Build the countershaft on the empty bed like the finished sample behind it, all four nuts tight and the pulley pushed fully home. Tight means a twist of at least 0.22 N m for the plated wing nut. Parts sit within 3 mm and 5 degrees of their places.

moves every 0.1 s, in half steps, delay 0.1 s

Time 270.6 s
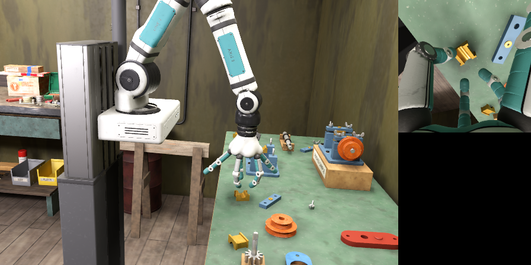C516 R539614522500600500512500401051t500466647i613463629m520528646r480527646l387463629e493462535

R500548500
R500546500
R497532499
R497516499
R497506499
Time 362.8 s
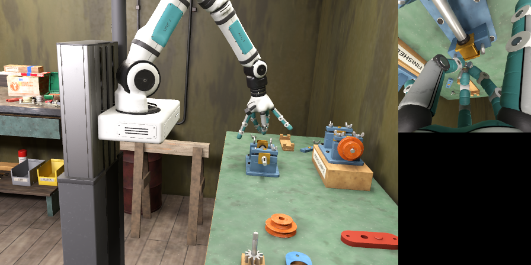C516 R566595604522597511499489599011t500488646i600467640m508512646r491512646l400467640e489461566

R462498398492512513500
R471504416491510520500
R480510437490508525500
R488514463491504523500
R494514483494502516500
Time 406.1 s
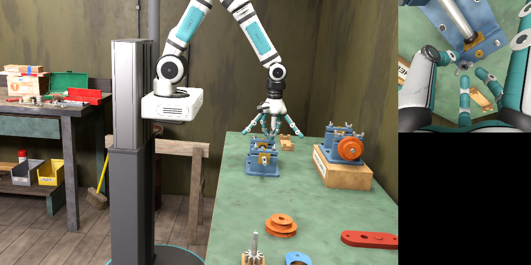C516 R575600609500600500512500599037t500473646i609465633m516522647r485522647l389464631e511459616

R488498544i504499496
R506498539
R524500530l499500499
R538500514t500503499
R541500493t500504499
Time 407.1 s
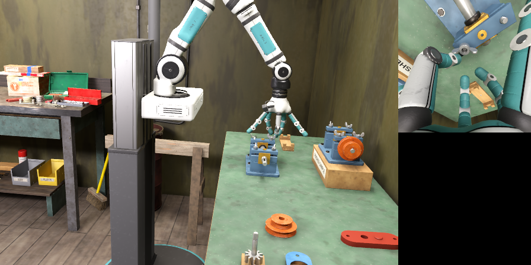C516 R581600613500600500512500599034t500478645i609465633m516522647r485522647l389464631e514460617

R454500499t500494502
R460500519t500495502
R475498535
R497498540
R520500537t500503499
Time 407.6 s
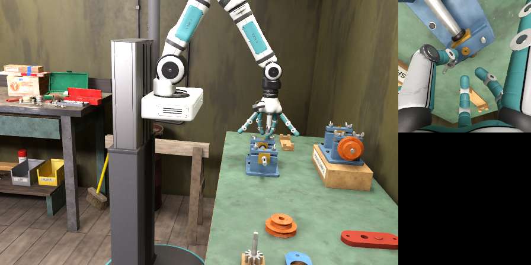C516 R572600614500600500512500599040t500469648i609465633m516522647r485522647l387463629e509458618

R533500521
R540500500t500505498
R537498480t500505498
R526498464
R507498455
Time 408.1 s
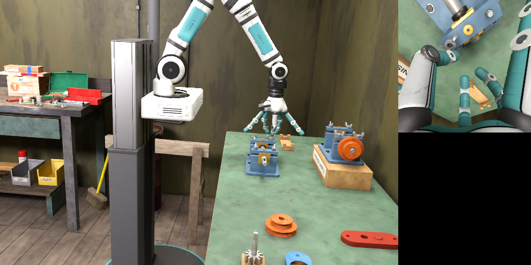C516 R580601618500600500512500599036t500474646i609465633m516522647r485522647l387463629e514460619

R482500457
R465500472t500496502
R456500491t500495503
R458498513t500495502
R468498531t500496501
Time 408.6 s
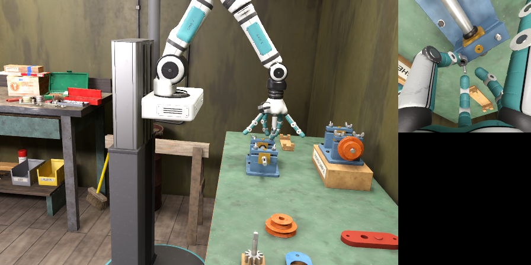C516 R576601610500600500512500599036t500475646i609465633m516522647r485522647l387463629e511459616

R487500539t500499500
R511500538t500502499
R529498526t500504499
R540498510
R541498490t500505498
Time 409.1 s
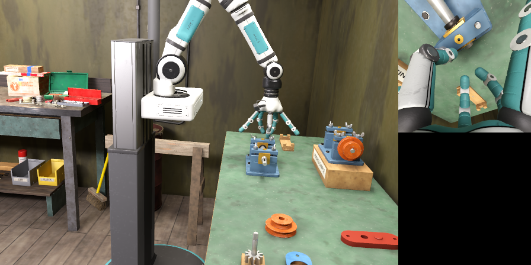C516 R575601619500600500512500599040t500469648i609465633m516522647r485522647l387463629e511459620

R532500469
R515500457t500501500
R489500454t500498501
R470500465t500496502
R457500482t500495502
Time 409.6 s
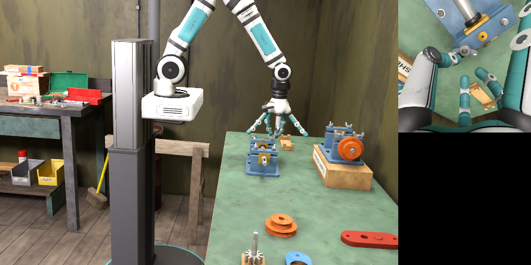C516 R581601612500600500512500599034t500478645i609465633m516522647r485522647l387463629e515461617

R457498504t500495502
R463498524t500496501
R481500536
R500500540
R522500533t500503499
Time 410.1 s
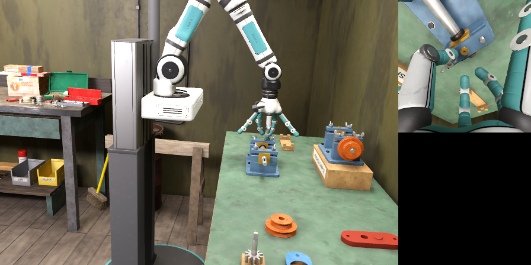C516 R572601614500600500512500599040t500469648i609465633m516522647r485522647l387463629e509458618

R535500518t500505499
R539498498t500506498
R542496477t500505499
R523498461t500502499
R501500454
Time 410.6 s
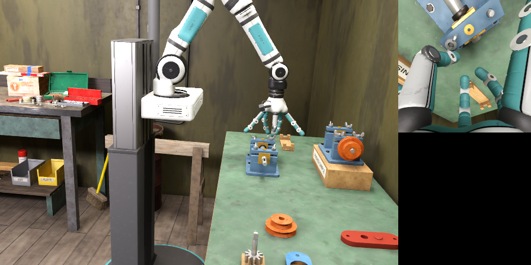C516 R580601618500600500512500599035t500476646i609465633m516522647r485522647l387463629e515461619

R479500461t500496501
R462500475t500494502
R455500493t500494503
R458498516t500495502
R472498530
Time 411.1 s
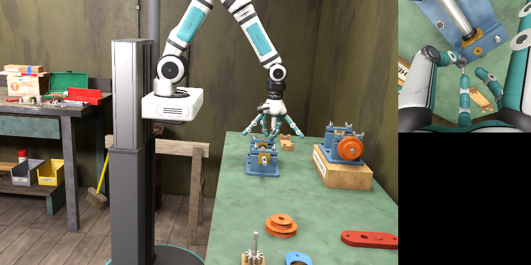C516 R576601610500600500512500599037t500473647i609465633m516522647r485522647l387463629e512459616

R493498533
R505498526t500502499
R505498511t500504499
Rt500505499
Rt500506498
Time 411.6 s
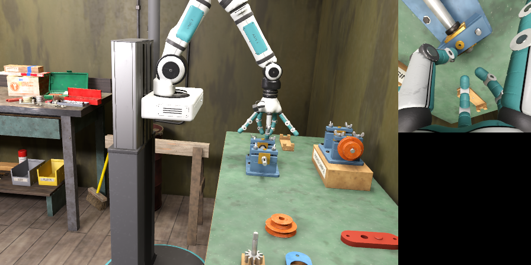C516 R573601617500600500512500599041t500468648i609465633m516522647r485522647l387463629e510458619

Rt500506498
Rt500506498
Rt500507498
hold
Rt500506498
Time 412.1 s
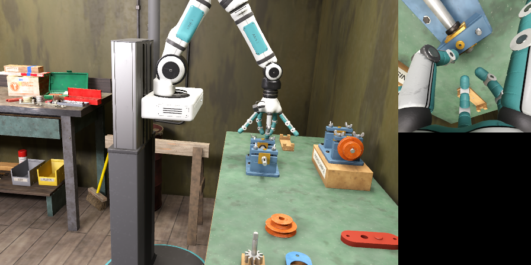C516 R573601617500600500512500599038t500471647i609465633m516522647r485522647l387463629e510458619

Rt500505498
hold
Rt500504498
R495498496
R490498492
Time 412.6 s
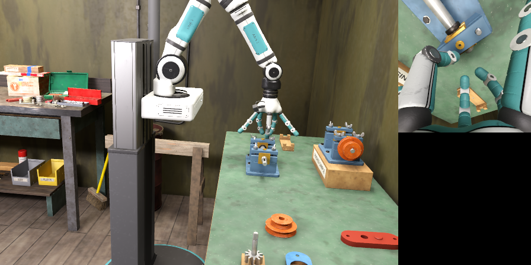C516 R573601617500600500512500599037t500474647i609465633m516522647r485522647l387463629e510458619

R490494492
R495486496t500500501m500499500r501498499
R497472499499500496500t500502501m497496500r502496499
R498458501499500491500t500499500m499498499r502497499l501500500
R495460515501504480500t500499500m499500500r500499500
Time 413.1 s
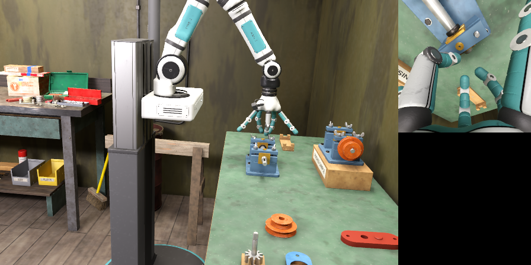C516 R572598616501600500512500599033t500477646i609465633m515521647r485520646l387463629e506457619

R495470532502510470500t500500501m499498500r501499500
R493484559507516467500t500502500m499498500l498500498
R495494584514522467500t500506498i501499499m497496498r503496498l499500499
R496498603519526474500t500501500i504498496m499499500r500499500l496499496
R498500614522528483500t500501500i504499497m499499500r501499500l496499496
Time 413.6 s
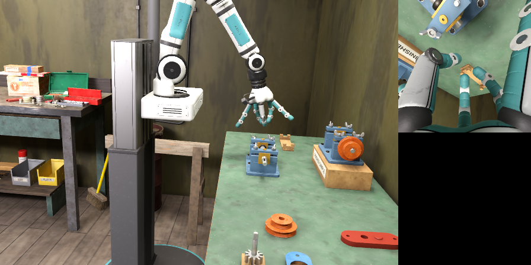C516 R572592629527596503523491597027t500479646i609465633m513518646r487518646l392465633e491452622

R498502618526530492500t500498501i504499496m501502501r499502501
R498508621525530502500m500500501r500501501
R498522621522528512500
R499540620518528517500
R502556616513528523500
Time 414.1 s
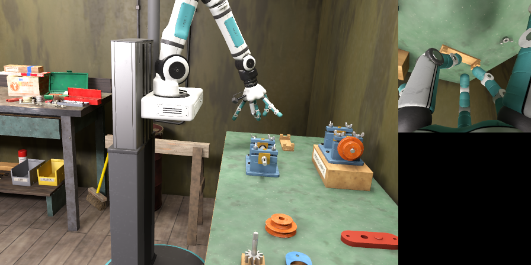C516 R572594662534593513548471583027t500479646i612464629m513518647r487518647l392465634e495454629

R500568610504526528500
R501566593493524533500
R499556572487520535500
R499538546485512529500
R500518522489504519500
